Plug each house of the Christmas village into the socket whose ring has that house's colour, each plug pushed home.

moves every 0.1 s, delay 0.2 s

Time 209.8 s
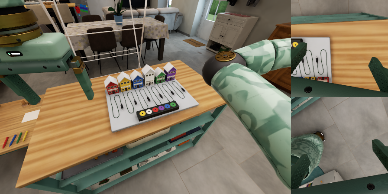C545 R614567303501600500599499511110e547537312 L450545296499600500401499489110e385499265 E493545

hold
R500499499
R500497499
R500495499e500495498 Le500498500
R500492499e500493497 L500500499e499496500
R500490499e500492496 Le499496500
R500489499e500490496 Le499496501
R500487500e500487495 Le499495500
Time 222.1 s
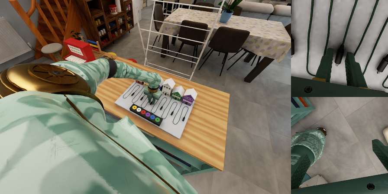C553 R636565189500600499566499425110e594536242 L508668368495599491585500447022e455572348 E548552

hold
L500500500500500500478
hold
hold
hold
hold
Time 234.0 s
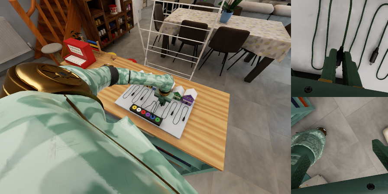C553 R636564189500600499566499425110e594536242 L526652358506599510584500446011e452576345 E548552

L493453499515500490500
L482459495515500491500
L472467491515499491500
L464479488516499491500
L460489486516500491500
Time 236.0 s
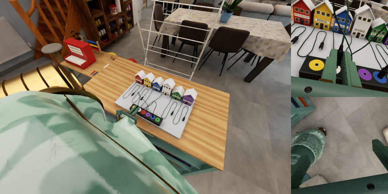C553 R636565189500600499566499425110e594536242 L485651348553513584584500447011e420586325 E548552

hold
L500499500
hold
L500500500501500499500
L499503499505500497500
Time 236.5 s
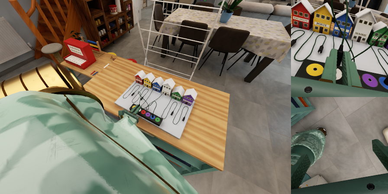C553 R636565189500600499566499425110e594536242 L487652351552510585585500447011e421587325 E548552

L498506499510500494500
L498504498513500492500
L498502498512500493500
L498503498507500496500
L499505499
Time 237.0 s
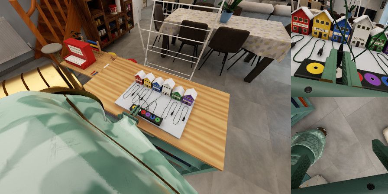C553 R636565189500600499566499425110e594536242 L486653350553492584585500447011e425595318 E548552

L500507500
L500508500
L500509501
L500511501
hold
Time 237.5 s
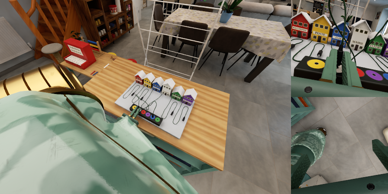C553 R636565189500600499566499425110e594536243 L486656350553486584584500446011e427599315 E548552

hold
L499505500
L499502500
hold
hold
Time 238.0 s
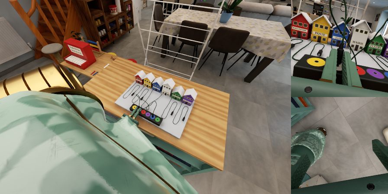C553 R636565189500600499566499425110e594536242 L486656350553486584585500447011e427599315 E548552

hold
L499502500499500501510
hold
hold
hold
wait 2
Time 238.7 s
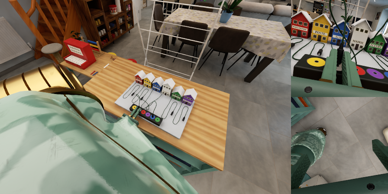C553 R636565189500600499566499425110e594536242 L486657350553487584584500447013e427599315 E548552

L500499500499500500500
L502498502495500503500
L503498505490500506500
L503499505488500507500
L503499504488500507500
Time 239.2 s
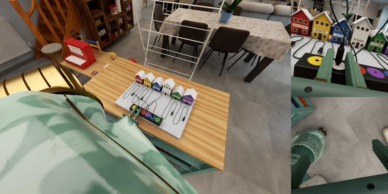C553 R636565189500600499566499425110e594536242 L486657351553493584585500447021e425595319 E548552

L502500502488500507500
L501500501489500507500e496483517
L500500500493501504500
hold
L500500500500500500500
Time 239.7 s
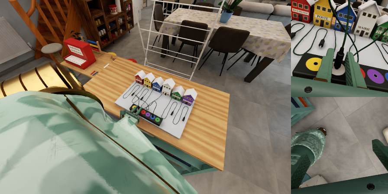C553 R636565189500600499566499425110e594536242 L487656353552518584585500447021e422587327 E548552

hold
L500499500500500500480
hold
L500500500
hold
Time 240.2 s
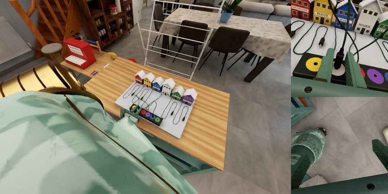C553 R636564189500600499566499425110e594536242 L487657353552519583585500447011e422587327 E548552

L500500500501500500500
L500500499504500498500
L499500499506500496500
L500502499504500497500
L500505500
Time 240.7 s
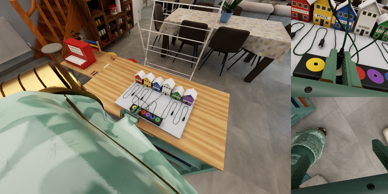C553 R636564189500600499566499425110e594536242 L487656352553513584585500447011e423589325 E548552

L500508500
L500509501
hold
hold
L500502500
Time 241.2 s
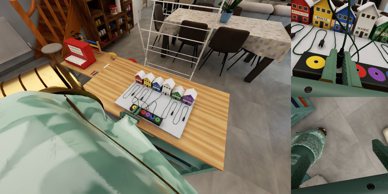C553 R636565189500600499566499425110e594536243 L487658353553511584585500447011e424590324 E548552

L500500500
L500499500
hold
hold
hold
hold
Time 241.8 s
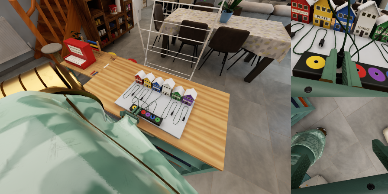C553 R636564189500600499566499425110e594536242 L487658352553512584585500447011e423590324 E548552

hold
L500498500
hold
hold
L500498500501500500512
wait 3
L498498496498500501500
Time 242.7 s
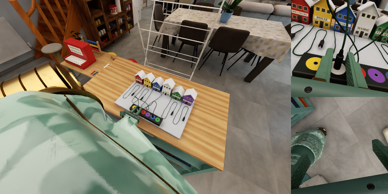C553 R636564189500600499566499425110e594536242 L487657352553512584585500447023e423590324 E548552

L496493491495500503500
L494485489491500505500
L493476489488500507500
L494470491486500509500
L497468493485500509500
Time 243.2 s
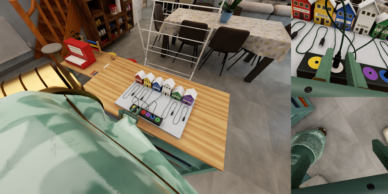C553 R636564189500600499566499425110e594536242 L485651348551526582585500447023e417581329 E548552

L499467497485500509500
L500465500485500509500
L501467505485500509500
L502470511485501509500
L504477518485501509500
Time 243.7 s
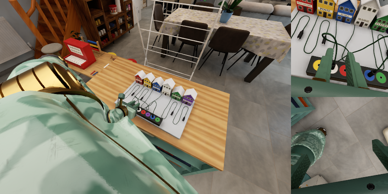C553 R636564189500600499566499425110e594536242 L484633348543557570585500448023e411558338 E548552

L505484526485500509500
L506490531484500509500
L507496533484500509500
L507500533485500509500
L507504533485500509500
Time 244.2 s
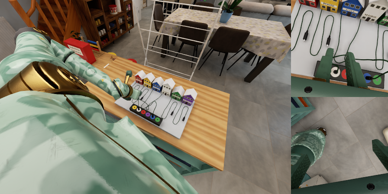C553 R636564189500600499566499425110e594536242 L487626362531581550585500448023e409542340 E548552

L506509532485500509500
L506516528485500509500
L504523523484500510500
L502530515484500510500
L500535508485500509500e530525509
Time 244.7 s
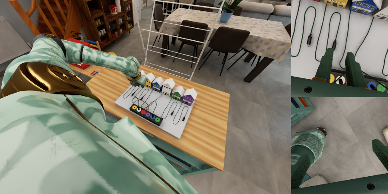C553 R636564189500600499566499425110e594536242 L490633378515596525585500448023e418552344 E548552

L499537501485499509500e530524506
L498534498486499509500
L497532496487500508500
L498525497491500506500
L499516498494500504500
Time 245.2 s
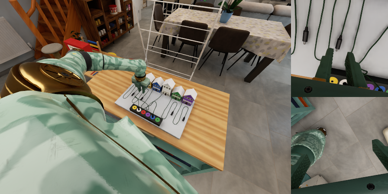C553 R636565189500600499566499425110e594536242 L490652379499600497586499448023e434566347 E548552

L499508499497500503500
hold
hold
hold
hold
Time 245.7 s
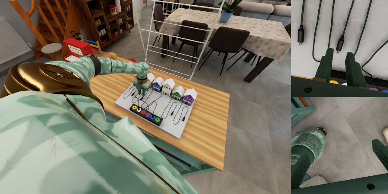C553 R636565189500600499566499425110e594536242 L490657378494599491586500449023e439569347 E548552

hold
L499500500
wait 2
L500500500
hold
L500501500
L500507499500501500500
L501515499500502500500
L501519499500502500500
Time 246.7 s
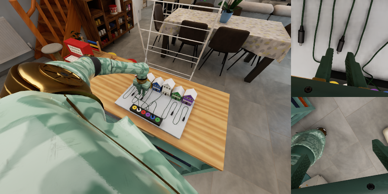C553 R636565189500600499566499425110e594536242 L490658378494599491585500448023e439570347 E548552

L501520499499502499500
L500517500
L500512500
L500507500501500500500
L499503500
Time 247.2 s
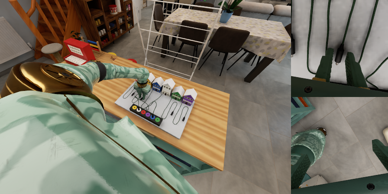C553 R636565189500600499566499425110e594536242 L490668378495599490584499446023e444575345 E548552

hold
L500500500
hold
L500500500500500500478
hold
hold
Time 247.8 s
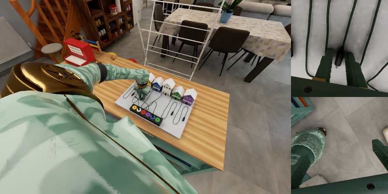C553 R636565189500600499566499425110e594536242 L490669378495599491584500446021e444576345 E548552

hold
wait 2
L500490500503500498500
L501479501507500496500
L501468503511500493500
L502459503513500491500
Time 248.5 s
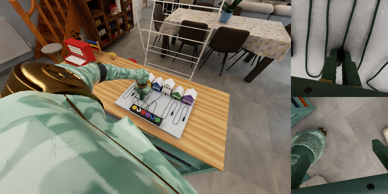C553 R636565189500600499566499425110e594536242 L490666379496600495584500446011e440573345 E548552

L502455503515500490500
L502455502515500491500
L502454501515500490500
L500455499515500490500
L495459492515499490500
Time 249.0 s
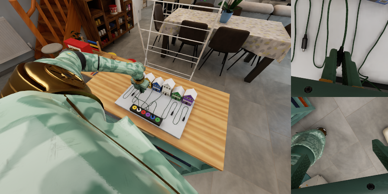C553 R636565189500600499566499425110e594536242 L491644380513597521584501446011e422557345 E548552

L491463484515499490500
L487473475515500491500
L484482468515500491500
L482491465515500491500
L481496465515500490500
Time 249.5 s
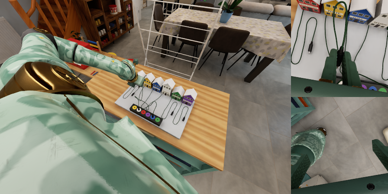C553 R636565189500600499566499425110e594536242 L487625372529583547584501446011e409539340 E548552

L482502465516500490500
L482507466516499490500
L485516472516499490500
L488526479516499490500
L492534487516499490500
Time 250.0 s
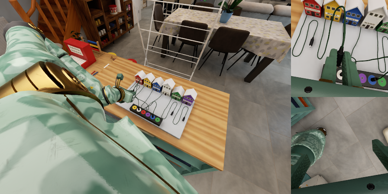C553 R636565189500600499566499425110e594536242 L477625354542560568585500447011e407544338 E548552

L496539494516500490500e512558490
L500540500515500491500
L503538505515499491500
L505532510514499492500
L508523514511499494500
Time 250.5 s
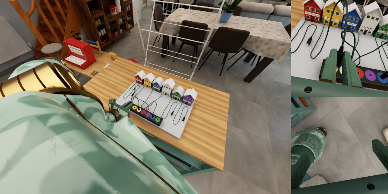C553 R636565189500600499566499425110e594536242 L475644349551529581584500446011e414573332 E548552

L508512514507499496500
L506503511505499497500
L503500506
hold
hold
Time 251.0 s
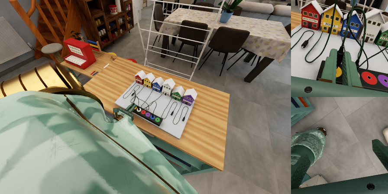C553 R636565189500600499566499425110e594536242 L479652355552510585585500447011e419584327 E548552

L498502500
L497505500
L498506499
L499506500
L500507500
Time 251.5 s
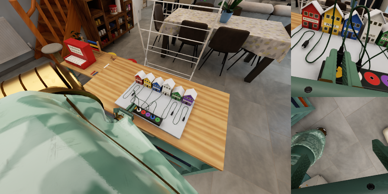C553 R636565189500600499566499425110e594536242 L479654356552510585585500447011e420585327 E548552

L500508500
L499509500
L499510500
L499509500
hold
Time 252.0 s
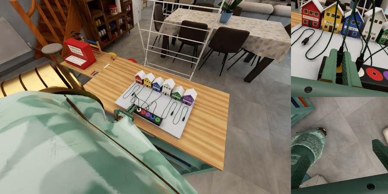C553 R636565189500600499566499425110e594536243 L479657356553508585585500447011e421588326 E548552

L499502500
L499499500
hold
hold
L499499500
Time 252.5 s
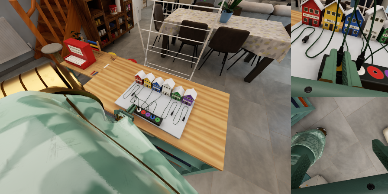C553 R636565189500600499566499425110e594536242 L479657355552510585585500447011e421587325 E548552

hold
L499499500500500500512
hold
hold
hold
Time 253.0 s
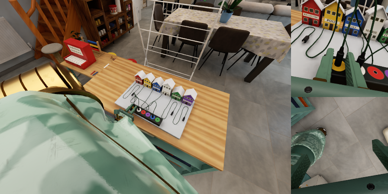C553 R636565189500600499566499425110e594536242 L479657356553510584585500447023e421587326 E548552

L500499499
L497495495497500502500
L494488490493500504500
L493479488489500507500
L494471489486500509500
L496466493485501509500
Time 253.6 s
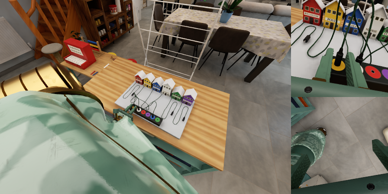C553 R636565189500600499566499425110e594536242 L477654353552519584585500448023e416579329 E548552

L498463496485501509500
L499463500485500509500
L500465505485500509500
L499470513485501509500
L499475521484501509500
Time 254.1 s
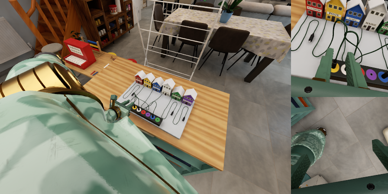C553 R636565189500600499566499425110e594536242 L475636351545550574585500448023e409551338 E548552

L499484529484500509500
L498491534484500509500
L498497536485500509500
L498499537485501509500
L498502537485501509500
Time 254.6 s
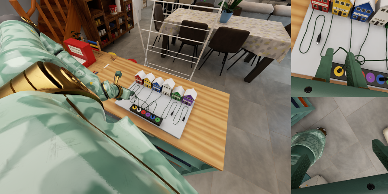C553 R636565189500600499566499425110e594536242 L474627365533576556585500448023e406531337 E548552

L498504537485500509500
L499510535484500510500
L498517531484500510500
L498526523484500509500
L497533514484500509500e523546509
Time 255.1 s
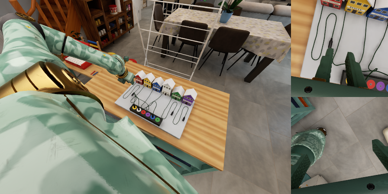C553 R636565189500600499566499425110e594536242 L473630385518593531585500448023e410541341 E548552

L497538506485500510500e529543509
L498539501485500510500
L497537497486500509500
L497531496489500508500
L498522496493500506500
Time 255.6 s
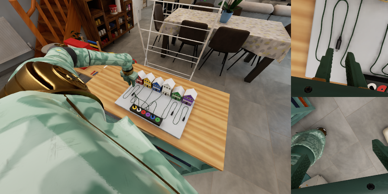C553 R636565189500600499566499425110e594536242 L472649390502600502585499448023e425563344 E548552

L499514497495500504500
L499506499
hold
hold
L500508499501501500500
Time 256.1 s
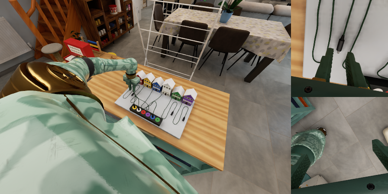C553 R636565189500600499566499425110e594536242 L472657389495599491585500448023e433569345 E548552

L501516499501502500500
L501520499
L500519500500501500500
L500515500
L500511500
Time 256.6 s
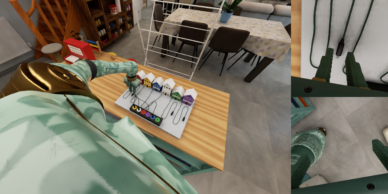C553 R636565189500600499566499425110e594536242 L472664389494599491584500446023e436574344 E548552

L500507500
L500504500
hold
hold
L500499500501501500477
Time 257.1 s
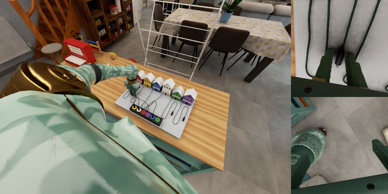C553 R636565189500600499566499425110e594536242 L472669389494599491584500446023e439576343 E548552

hold
L500499500500500500500
hold
hold
hold
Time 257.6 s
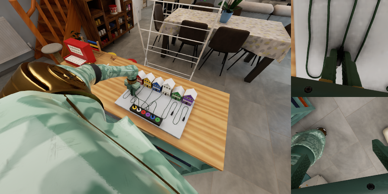C553 R636565189500600499566499425110e594536242 L472669389494599492584500445011e439576343 E548552

L500489500503500498500
L501477501507500496500
L501463502511500493500
L502453503513500491500
L502448503514500490500
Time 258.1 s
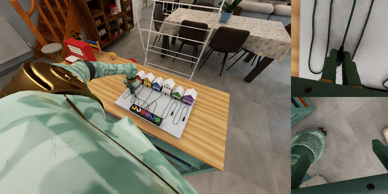C553 R636565189500600499566499425110e594536242 L472660390500600502584501446011e428569343 E548552

L503447502515500490500
L505448496515500490500
L507450488515500490500
L509461476515500490500
L511472464515500490500
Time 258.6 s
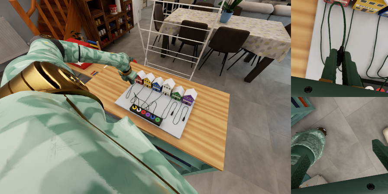C553 R636565189500600499566499425110e594536242 L474632389517594530584502446011e411543341 E548552

L513483456515500490500
L514492454514500490500
L515497454514500490500
L515498453515500490500
L515498453516500489500
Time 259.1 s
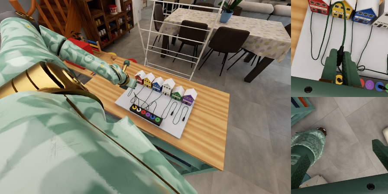C553 R636565189500600499566499425110e594536242 L481624367533578554585502447011e408534339 E548552

L514499454517500489500
L513508457517500490500
L512518461516499490500e511569487
L509530472516499490500e513567481
L506540484516499490500e513559477
